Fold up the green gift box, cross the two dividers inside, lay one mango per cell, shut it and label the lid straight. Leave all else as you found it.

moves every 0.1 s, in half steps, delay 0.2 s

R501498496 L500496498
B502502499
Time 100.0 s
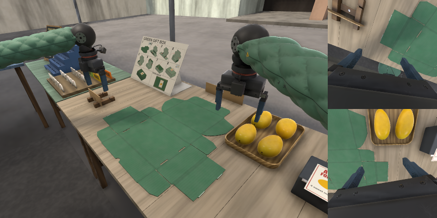C533 R553586372500600500580500440110e565546246 L421587437500600500580500440110e298550412

B506508495
B511516490
B517524485
B522531481
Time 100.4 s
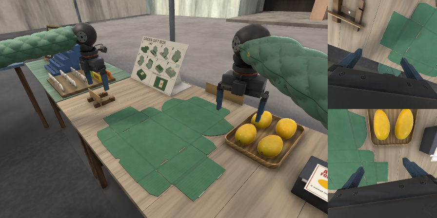C533 R554586372500600500579500439110e564546247 L423587439500600500579500439110e299550414

B526537477
B529542474
B531544473
B533545471
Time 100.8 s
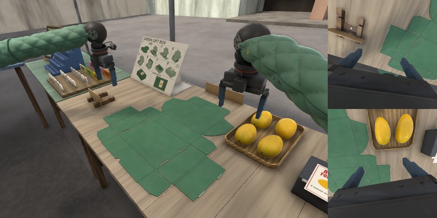C533 R557586379500600500575500434110e559546253 L431587454500600500575500434110e306550439

R498496498 L499496496 B533544472
B530541475
B527538477
B523532480
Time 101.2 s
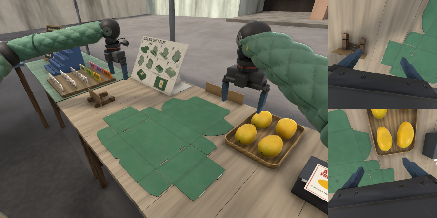C533 R561586385500600500570500429110e555546258 L440588469500600500570500429110e314550459

B518526483
B512518489
B507510494
hold
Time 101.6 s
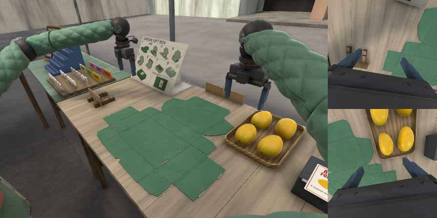C533 R565586390500600500566500425110e550546263 L449587481500600500566500425110e323550481

hold
hold
hold
hold
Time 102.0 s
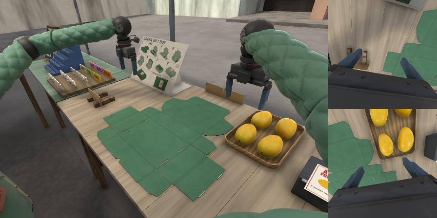C533 R565586389500600500565500424110e550546264 L450587481500600500565500424110e324550482

hold
R496498497502502502500
R492498498503502505500
R489498504505504507500
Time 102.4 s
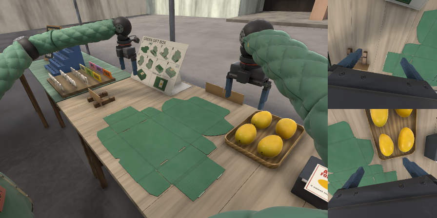C533 R565586390499600500565500424110e550546264 L450587481500600500566500424110e324550482

R484498509506508509500e501508515
R479500514510510512500e502508513
R472498515511512515500e502510511
R470496518512514519500e502512511
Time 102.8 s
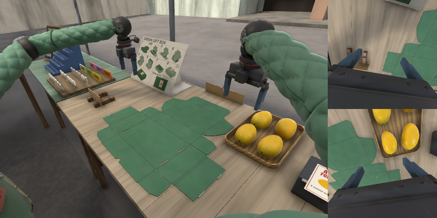C533 R561586392493600505561508421110e550547264 L450587481500600500565500424110e324550482

R465492519514516523500e503516513
R463490523513518527500e503518513
R458488526514520529500e504520511
R455482530516524534500e503516507
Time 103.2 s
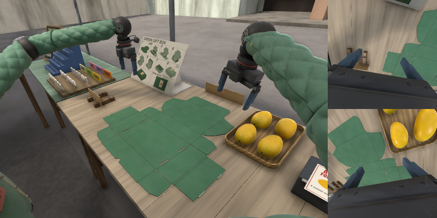C533 R554586397479597515549524416110e551549264 L450587481500600500566500424110e324550482

R453476529515526538500e503518505
R453470529512528541500e504524509
R453464531511530545500e505526507
R454456533512532549500e505526507
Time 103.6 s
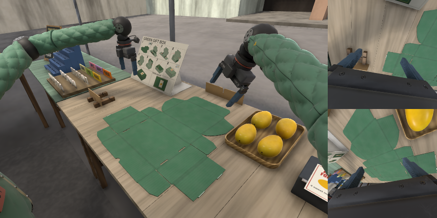C533 R546582403461588528528540413110e551550263 L450587481500600500566500424110e324550482

R458446534510532553500e503524505
R460438535506536560500e504526509
R466430534503536564500e504526503
R475426532502536568500e504526501
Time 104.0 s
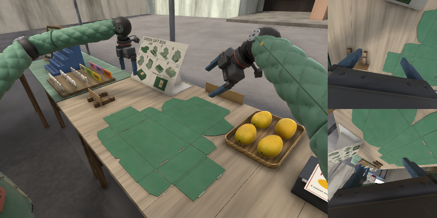C533 R536571412439564547485549414110e552555261 L450587481500600500566500424110e324550482

R483424531497538575500e505528507
R491432535490538580500e504530509
R496448540483540584500e504534509
R499468543476540589500e504532511
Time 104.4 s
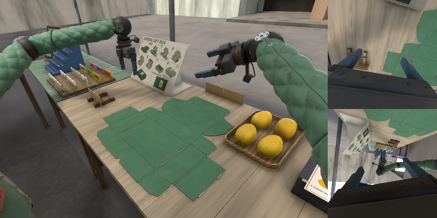C533 R532557419430531564442526423110e552558260 L450587481500600500566500424110e324550482

R505490546469538592500e503532513
R511508547463536592500e503532515
R517520544460534594500e503534515
R522532541460534596500e503532517
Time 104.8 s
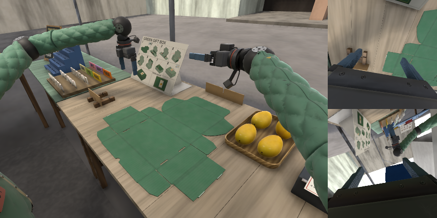C533 R533554429439503579425466443110e553563260 L450587481500600500566500424110e324550482

R527548538459534598500e502528513
R532560533458534597500e502528513
R535572528457534599500
R536578522456536603500
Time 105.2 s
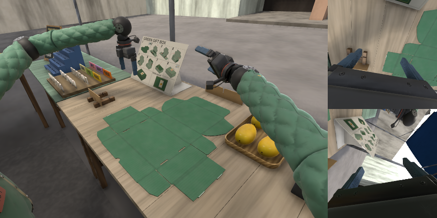C533 R539564438462494592461411478110e553567260 L450587481500600500566500424110e324551482

R536578514459540602500
R538558504464542595500
R536534493468544585500
R532516482471542574500
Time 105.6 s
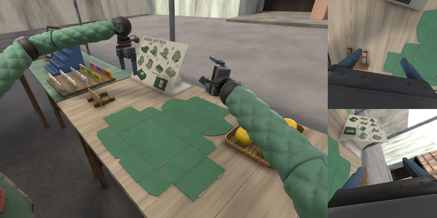C533 R547579442490504599531405507110e554571260 L450587481500600500565500424110e324551482

R526512473471542570500e500486502
R517516467474542568500e500488502
R508522461472542566500
R497526454471540561500
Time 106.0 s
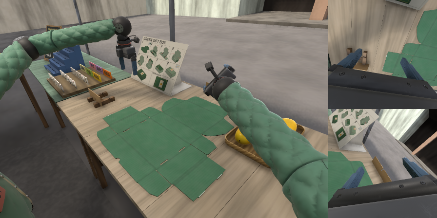C533 R552583437513525596577436506110e554569258 L450587481500600500566500424110e324550482

R489526447471538559500
R480528439470538557500
R475528434469536553500
R469526432468534547500
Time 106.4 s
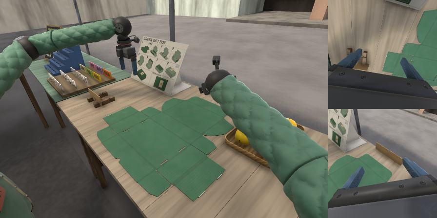C533 R550590426522552583596475490110e553567255 L450587481500600500566500424110e324550482

R463526429466534544500e500496500
R458520426467534540500e500498502
R456516426468532536500e500498502
R456512426467528532500e501500504
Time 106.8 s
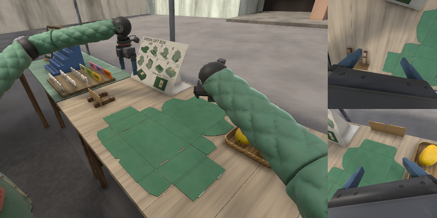C533 R543595412519575563595502468110e553564253 L450587481500600500566500424110e324551482

R456508424467526530500
R458506424468524526500
R460502428469522520500e500498502
R463498431472520517500e499500504
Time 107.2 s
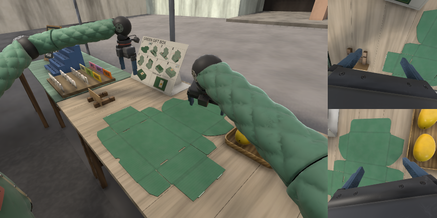C533 R534598397512590541584513448110e553563251 L450587481500600500565500424110e324550482

R465496434472520515500e500504508
R468490438475518513500
R470492445477514512500 L499496496
R474490448478512510500
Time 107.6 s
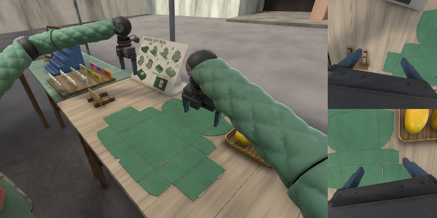C533 R526597383506598521574510434110e553562250 L450587481500600500566500424110e324550482

R477490454480510508500e500504508
R481490461485508505500e500508508
R484492466487506503500e501506506
R489490473489506502500e501500506
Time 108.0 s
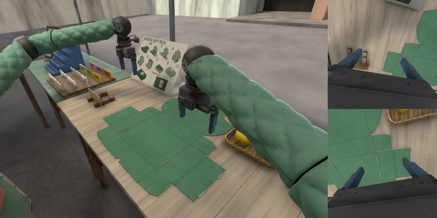C533 R521596373502600507568504427110e552561249 L450587481500600500566500424110e324551482

R490494478491504502500e501502506
R493496484493502503500e500504508
R496496491e502508513
Re502508513
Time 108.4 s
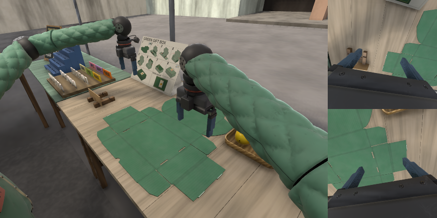C533 R520595369500600501566501425110e552560249 L450587481500600500566500424110e324550482

hold
hold
hold
hold
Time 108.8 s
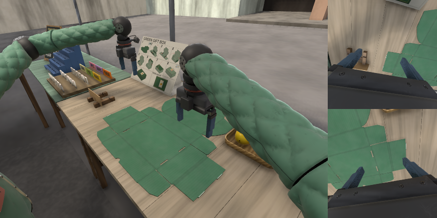C533 R519595369500600500566500425110e552561249 L450587481500600500566500424110e324550482

hold
R499496496
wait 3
R492502509 L494506458502516500492
R484508517498500498500 L489514416502532498484
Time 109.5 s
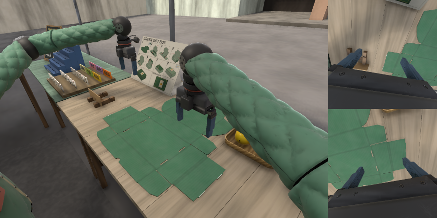C533 R519595369500600500566500425110e552561249 L450587481500600500566500424110e324550482

R479514522 L485518395502538498500
R479514522 L482516396502538498492
R479514524 L482516396502538500500e508502502
R479512522500502500500 L484518399502538500492e514498501
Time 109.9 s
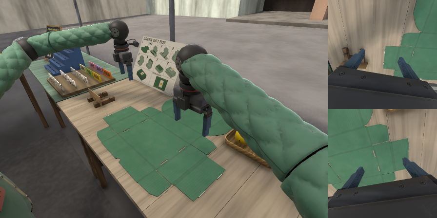C533 R517597372501600499566499425110e553561253 L448590468501600501551501414094e323552482

R481512521 L486516399502538500500
R481512523498500498500 L486516397502538498493
R481514523 L485518395500540498500
R479514522e498502538 L485518395500540500492
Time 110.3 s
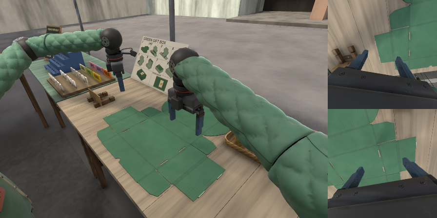C533 R513600377501600499565499424110e553562260 L444594447501600503526503403078e324551483

R479514522 L484518397502538500500
R481512521 L484516397502538498492e540494502
R482518519500500500500 L486518399502538498500e547494501
R482518519 L488516400502538500493e559498502
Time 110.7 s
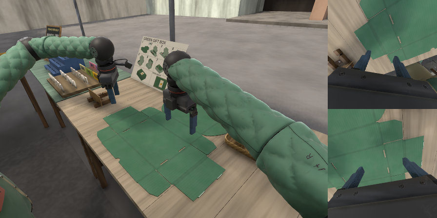C533 R509603383502600498566497425110e553562267 L441598426503600504498504400063e329552483

R482520519500500498500 L494518401502538500500e571500500
R482520517 L501520404502538500492e578498500
R485520515 L511518415502538500500e584498497
R482520517500500500500 L518518420502538500500e589500494
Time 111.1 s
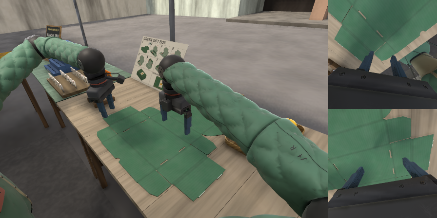C533 R505608387502600498566497425110e552563273 L439603405505600505470506405048e340550483

R484522517 L525520426502538500500e592504490
R485526515 L529522428502538500495
R485526515 L531520431504538501500
R483524515 L528524434504536501500
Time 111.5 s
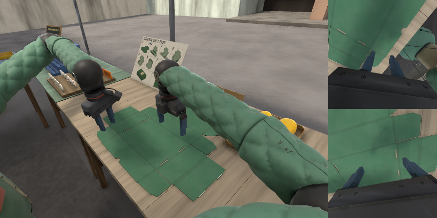C533 R501613391503600497565496425110e552566279 L443608387506600506443508418035e364548480

R485524515 L518548451502526500500
R485522513 L510566469500514500500e546542495
R488514508 L503548486500506498500
L499516496
